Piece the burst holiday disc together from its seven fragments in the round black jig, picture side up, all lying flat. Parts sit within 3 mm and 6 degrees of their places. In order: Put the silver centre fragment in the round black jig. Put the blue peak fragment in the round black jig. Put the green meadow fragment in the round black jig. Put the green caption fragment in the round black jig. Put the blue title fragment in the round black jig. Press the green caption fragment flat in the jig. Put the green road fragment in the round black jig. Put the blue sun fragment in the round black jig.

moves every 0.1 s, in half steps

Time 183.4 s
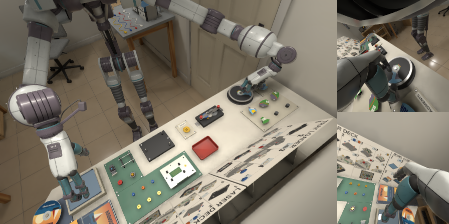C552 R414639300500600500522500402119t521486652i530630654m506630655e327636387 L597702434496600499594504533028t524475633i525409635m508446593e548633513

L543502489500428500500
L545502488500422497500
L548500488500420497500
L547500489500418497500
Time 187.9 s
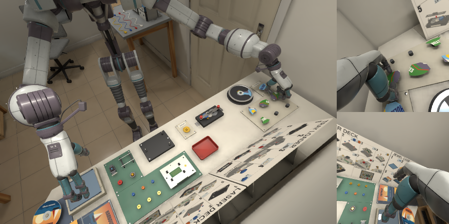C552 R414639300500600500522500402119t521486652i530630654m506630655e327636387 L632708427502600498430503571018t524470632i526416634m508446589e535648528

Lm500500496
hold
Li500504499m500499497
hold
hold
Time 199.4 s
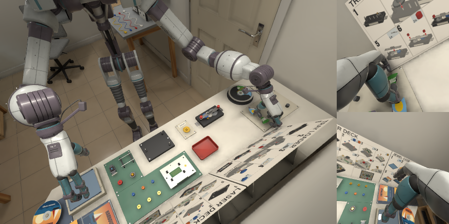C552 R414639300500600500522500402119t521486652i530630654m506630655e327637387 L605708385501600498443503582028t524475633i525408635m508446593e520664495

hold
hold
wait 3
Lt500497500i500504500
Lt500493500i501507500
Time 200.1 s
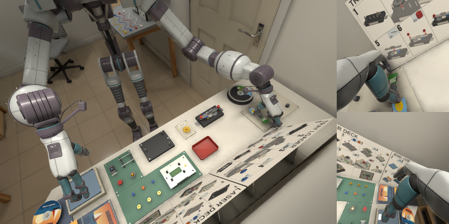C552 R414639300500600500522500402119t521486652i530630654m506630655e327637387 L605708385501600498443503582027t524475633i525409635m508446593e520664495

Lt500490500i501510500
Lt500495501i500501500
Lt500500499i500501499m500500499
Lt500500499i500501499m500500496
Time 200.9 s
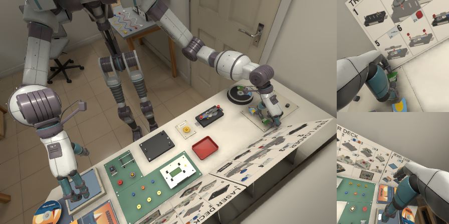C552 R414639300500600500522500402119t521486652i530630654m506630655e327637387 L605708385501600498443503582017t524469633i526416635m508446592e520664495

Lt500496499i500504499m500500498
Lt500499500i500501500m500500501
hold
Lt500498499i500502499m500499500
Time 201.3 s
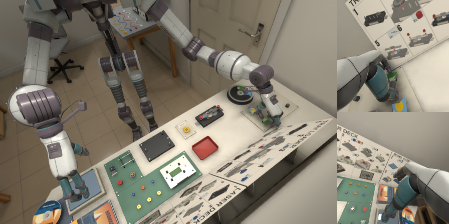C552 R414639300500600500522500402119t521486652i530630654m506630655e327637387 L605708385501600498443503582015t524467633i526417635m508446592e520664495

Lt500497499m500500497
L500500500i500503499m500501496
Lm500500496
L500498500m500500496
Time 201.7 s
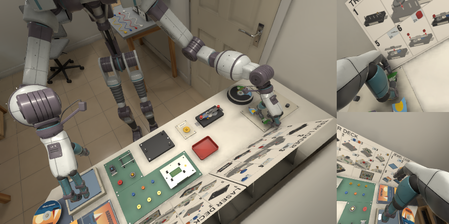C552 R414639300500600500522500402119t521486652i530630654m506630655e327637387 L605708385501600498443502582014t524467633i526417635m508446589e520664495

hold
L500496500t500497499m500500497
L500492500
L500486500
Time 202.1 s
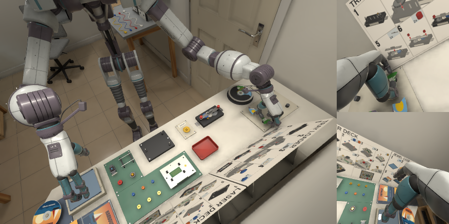C552 R414639300500600500522500402119t521486652i530630654m506630655e327637387 L605707385501600498443502582014t524466633i526417635m508446585e520664495

hold
hold
L500500500
hold
hold
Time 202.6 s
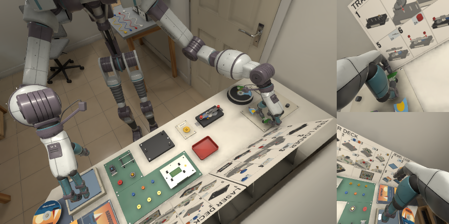C552 R414639300500600500522500402119t521486652i530630654m506630655e327637387 L605706385501600498443503582014t524466633i526417635m508446584e520664495

L499492502
L498484503500496500500
L496480509500484500500
L490486520500470500500
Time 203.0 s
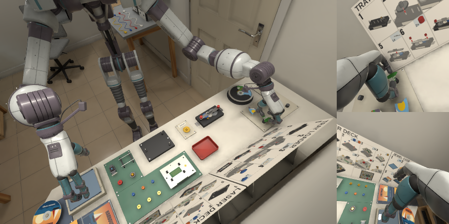C552 R414639300500600500522500402119t521486652i530630654m506630655e327637387 L605703386501600498440503580014t524466633i526417635m508446584e520664496

L484494533500450500500
L480498542501436498500
L477498550501424498500
L476498554503416500500
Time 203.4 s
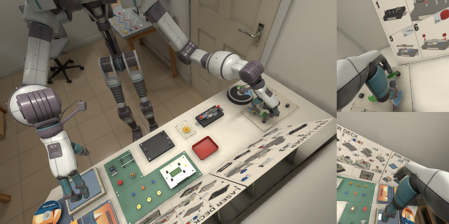C552 R414639300500600500522500402119t521486652i530630654m506630655e327637387 L601703394502600498413502550014t524466633i526417635m508446584e509672496

L475498556503412500500
L476498554503412500500
L475500556503414500500
L475500556504414501500
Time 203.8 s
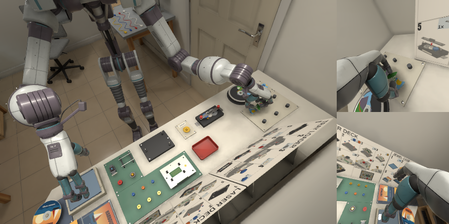C552 R414639300500600500522500402119t521486652i530630654m506630655e327637387 L596702406501600499400501492014t524466633i526417635m508446584e495678487

L475498556504412501500
L476498554504412501500
L476498554504412501500
L476498554503414502500e472482416
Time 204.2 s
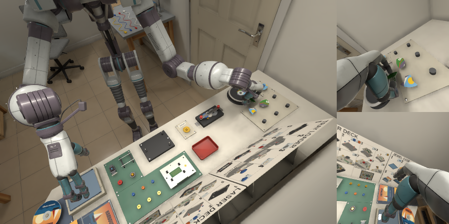C552 R414639300500600500522500402119t521486652i530630654m506630655e327637387 L592702416501600500418501443014t524466633i526417635m508446584e487678474

L476498554503414502500e474476413
L476500554503414502500e489472423
L479498554503412502500e492464418
L480498555503412502500e481448390
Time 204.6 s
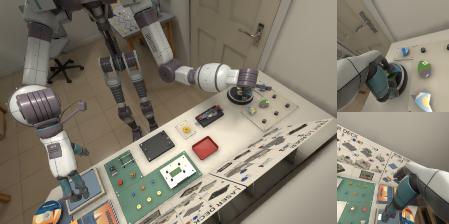C552 R414639300500600500522500402119t521486652i530630654m506630655e327637387 L586702428499600500471500404014t524466633i526417635m508446584e483673459

L479498554500412503500e477428368
L477500552500414503500e487416370
L478500551503418502500e505414390
L479502546503426502500e519418415
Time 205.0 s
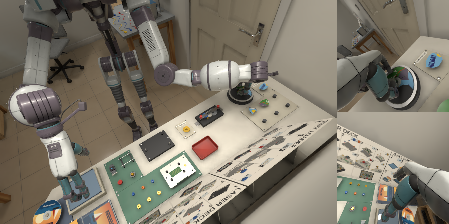C552 R414639300500600500522500402119t521486652i530630654m506630655e327637387 L582702438498600498523499403014t524466633i526417635m508446584e480658434

L485504538503440502500e524434443
L490508527502456501500e524452466
L496510516503474502500e516476484
L499504504502490501500
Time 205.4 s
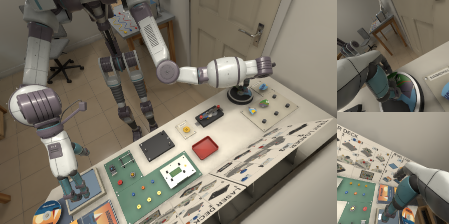C552 R414639300500600500522500402119t521486652i530630654m506630655e327637387 L579704445498600499557500418014t524466633i526417635m508446584e483649426

hold
L498500499
hold
hold
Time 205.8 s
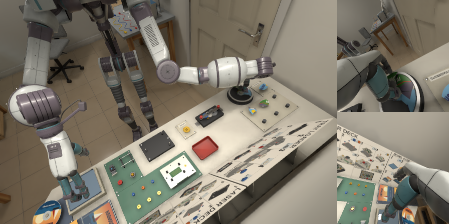C552 R414639300500600500522500402119t521486652i530630654m506630655e327637387 L579704445498600499559501419014t524466633i526417635m508446584e483648426

L496502499500500503500e499492494
L490506497500498503500e498486486
L491510496e497484483
L497514498e499486487
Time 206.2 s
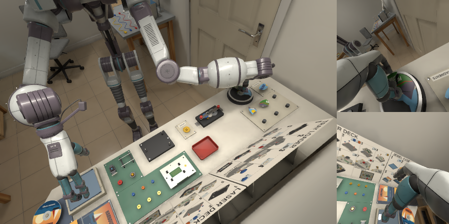C552 R414639300500600500522500402119t521486652i530630654m506630655e327637387 L578705445496600499560501420014t524466633i526417635m508446584e483646424

L500514500e503486490
L501512498e503486490
L499510502e502492494
Le502498497
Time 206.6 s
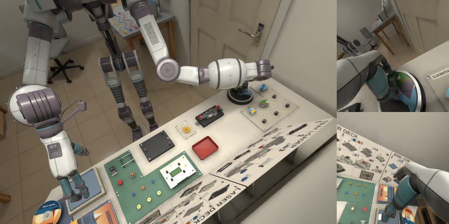C552 R414639300500600500522500402119t521486652i530630654m506630655e327637387 L577708445496600499560502420014t524466633i526417635m508446584e483644422

hold
hold
hold
hold
hold
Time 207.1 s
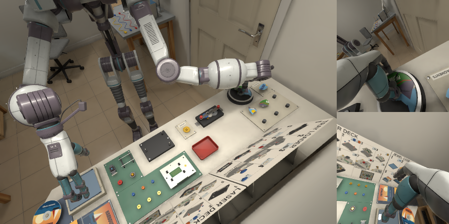C552 R414639300500600500522500402119t521486652i530630654m506630655e327637387 L577708445496600499560502420014t524466633i526417635m508446584e483644422

L501500498e502494494
L501502498e503488490
hold
hold
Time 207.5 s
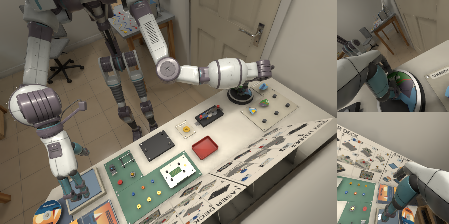C552 R414639300500600500522500402119t521486652i530630654m506630655e327637387 L577708444496600499560502420014t524466633i526417635m508446584e483642421

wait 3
Lt500499500i500502500
Lt500501500i500501500
Li500499500
hold
Lt500501500i500498500
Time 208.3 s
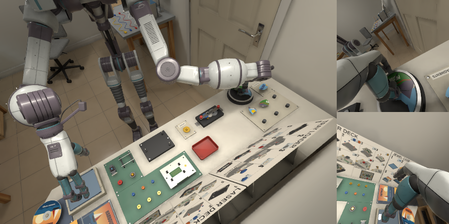C552 R414639300500600500522500402119t521486652i530630654m506630655e327637387 L577708444497600500560502420015t524467633i526417635m508446584e483642421

Lt500502500i500497500
Lt500504501i499495500
Lt500503500i499495500
hold
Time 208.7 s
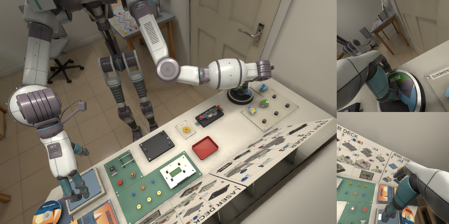C552 R414639300500600500522500402119t521486652i530630654m506630655e327637387 L577708444497600500560502420021t524471633i525413635m508446584e483642421

hold
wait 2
L500498500e500490493
L499496502498500503500i500500501e505480486
L497494505492500514500m500500501e523464485
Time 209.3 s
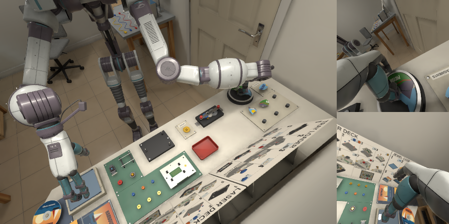C552 R414639300500600500522500402119t521486652i530630654m506630655e327637387 L577708444496600499560502420022t524471633i525411635m508446584e483640419

L496494509490500525500i500501500m500500504e545454488
L499496509486500529500m500500506e559446490
L501500506484500526500m500500506e556446494
L502500504486500519500m500500504e547456497
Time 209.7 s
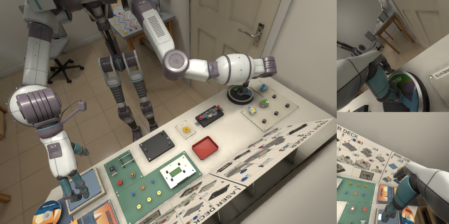C552 R414639300500600500522500402119t521486652i530630654m506630655e327637387 L576707445480598492559505419021t524471633i525412635m508446589e493631417

L502498501490500515500m500500503e537466500
L500500503492500511500e529474501
L500502503494498508500e524478500
L499498502e515478496
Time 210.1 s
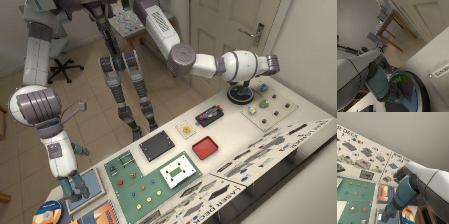C552 R414639300500600500522500402119t521486652i530630654m506630655e327637387 L576707445471594484559505419021t524471633i525412635m508446593e500625417

L498500503499500502500e506480495
L498500503
L499500502
hold
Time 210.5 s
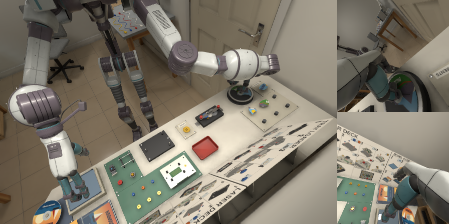C552 R414639300500600500522500402119t521486652i530630654m506630655e327637387 L575707446470594483559505419021t524471633i525412635m508446593e501622417

hold
hold
L500486500t500504500i499497500e504478491
L504476501i499496500e512456484
L527472500503500495500e528440488
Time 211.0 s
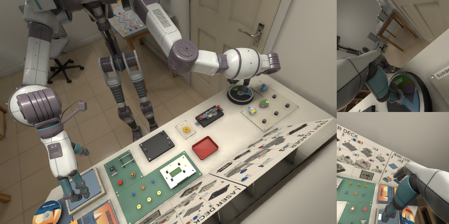C552 R414639300500600500522500402119t521486652i530630654m506630655e327637387 L576705446470594483559505419024t524473633i525411635m508446593e502618415

L557482499510500490500e540456506
L594490496514500481500e553482528
L620498495517500476500e562502547
L631500496518502471500e572508561
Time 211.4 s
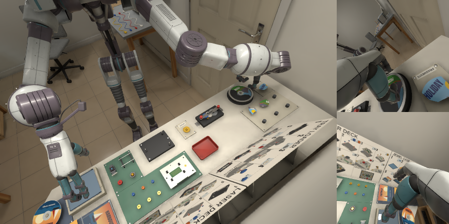C552 R414639300500600500522500402119t521486652i530630654m506630655e327637387 L593702445480598491559505420027t524475633i524408635m508446593e512613419

L628504496517502473500e576508569
L608510497513502475500
L582520500510500480500
L546518498
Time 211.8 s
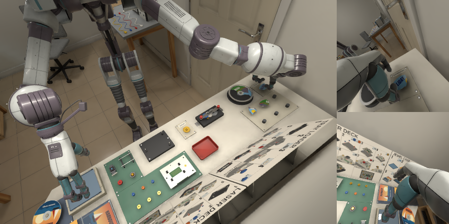C552 R414639300500600500522500402119t521486652i530630654m506630655e327637387 L615704444496600502559504419027t524475633i524408635m508446593e527615434

hold
hold
hold
hold
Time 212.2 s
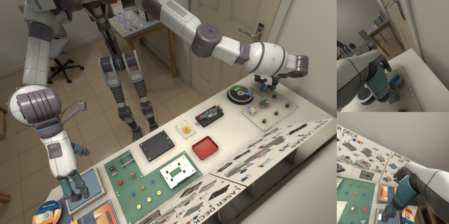C552 R414639300500600500522500402119t521486652i530630654m506630655e327637387 L618705444498600502559502419027t524475633i524408635m508446593e529615436

L503506500
L504512498
L503516500
L503516500
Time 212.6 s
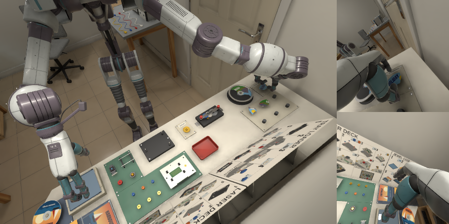C552 R414639300500600500522500402119t521486652i530630654m506630655e327637387 L618707444498600502559502419027t524475633i524408635m508446593e530616437

L502516501
L500514500
hold
hold
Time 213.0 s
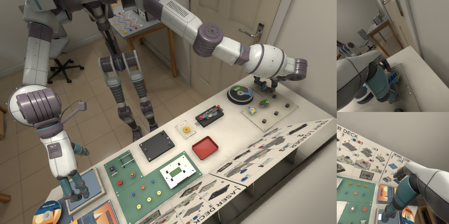C552 R414639300500600500522500402119t521486652i530630654m506630655e327637387 L618709444498600502559502419027t524475633i524408635m508446593e531617439

L500500500
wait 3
Lt500497500i500503500
Lt500493500i501507500
Lt500490500i501510500
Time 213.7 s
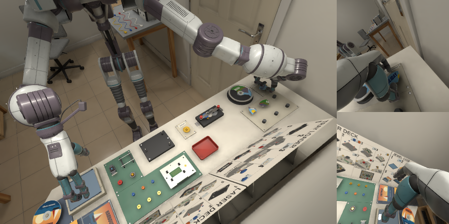C552 R414639300500600500522500402119t521486652i530630654m506630655e327637387 L618709444498600501559502419023t524472633i525411635m508446593e531617439

Lt501500500i500501500
Lt500499499i500501499m500500498
Li500501499m500500496
Lt500497499i501503499
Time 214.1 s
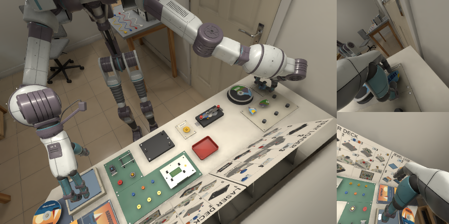C552 R414639300500600500522500402119t521486652i530630654m506630655e327637387 L618709444498600501559502419017t524469632i525415634m508446591e531617439

Lt500501501i500500501m500500502
Lt500500501
Lt500498500i500502500m500500501
Lm500500496
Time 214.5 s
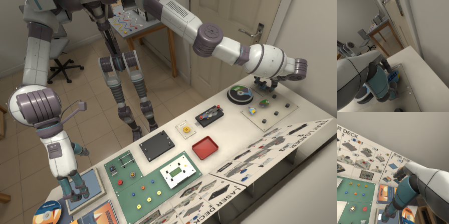C552 R414639300500600500522500402119t521486652i530630654m506630655e327637387 L618709444498600501559502419016t524468633i526416635m508446592e531617439

Lt500497499i500504499
Lm500500496
Lm500500497
Lm500500497
